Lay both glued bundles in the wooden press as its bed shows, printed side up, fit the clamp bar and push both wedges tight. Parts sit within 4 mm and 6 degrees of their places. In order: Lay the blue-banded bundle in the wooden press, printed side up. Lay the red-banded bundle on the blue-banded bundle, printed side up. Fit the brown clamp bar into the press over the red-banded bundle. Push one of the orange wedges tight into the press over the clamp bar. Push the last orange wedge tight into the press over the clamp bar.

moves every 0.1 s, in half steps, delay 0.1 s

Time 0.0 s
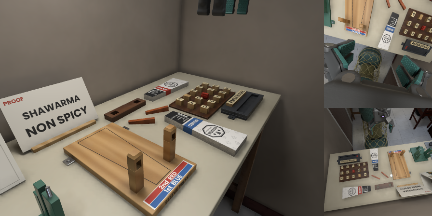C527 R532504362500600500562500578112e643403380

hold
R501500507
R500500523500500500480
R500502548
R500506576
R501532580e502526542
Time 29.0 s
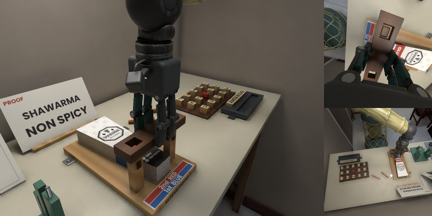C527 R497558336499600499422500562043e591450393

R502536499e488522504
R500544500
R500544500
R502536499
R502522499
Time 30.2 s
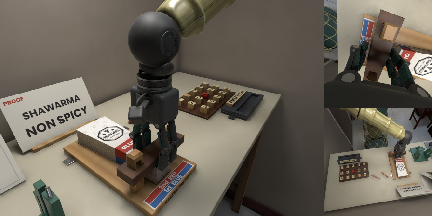C527 R497571336500600499422500562060e587457393

R499464506
R499436521e525478513
R498420540500502500480e538474523
R496430569500510500500e542478528
R496450589500518500500e542488531
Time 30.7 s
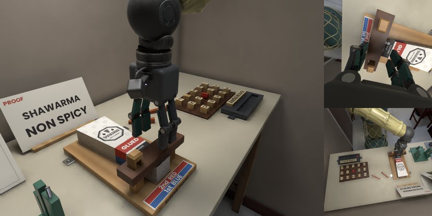C527 R496559340499600499422500563059e592452395

R493474602499532498500e536494530
R492490607499548498500e530498525
R493498609502560499500e523498520
R495502608502566499500e519498515
R494508606502562499500e514502515
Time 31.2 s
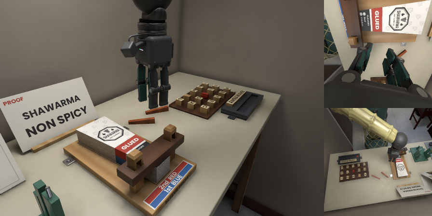C527 R495552368500600499449501586040e601450403

R493520602502552499500e507512515
R495544588503538500500e498526517
R495566572503524500500
R497578548
R497578525500502500500
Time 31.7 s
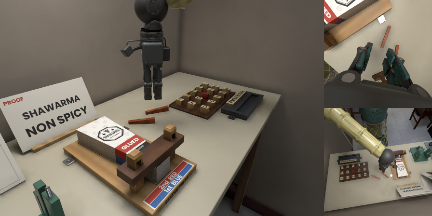C527 R493561394500600500491500600040e603456408

R499558508
R501534502e494518505
R500512500e500508503
Re501504502
R499500498
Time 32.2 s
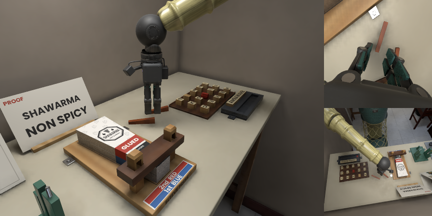C527 R493574398500600499492501600040e600463409

R500500497
hold
hold
R499516496501500502487
R498534494
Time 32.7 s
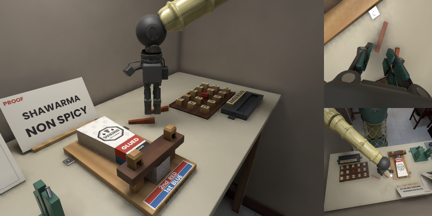C527 R493574398500600500492500600040e600463409

R498546494
R499548498
R500534500e491522505
R500518500
hold
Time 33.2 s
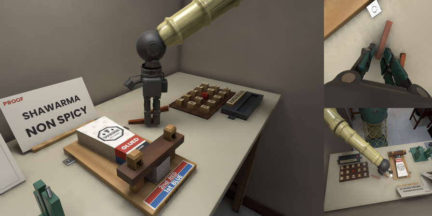C527 R493585397500600500492500600027e597468409

hold
R500498500500502500473
hold
hold
hold
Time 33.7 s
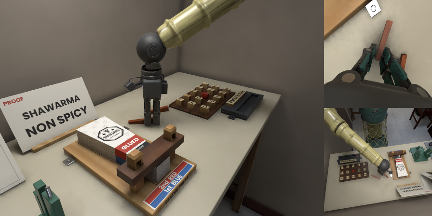C527 R493586397500600500493500600013e596468409

hold
hold
R500486497
R500466497
R502436499
R502412496e523458497
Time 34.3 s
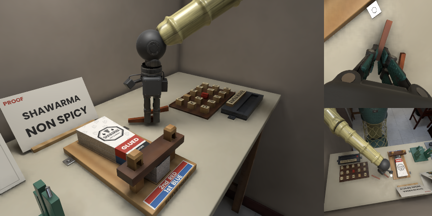C527 R493582397500600500493500600011e597466409

R504396479500502500500e525446490
R510400457499506498500e521440481
R516418427500512497500e515436471
R521442400500518497500e506438462
R525472385500522500500e496444455
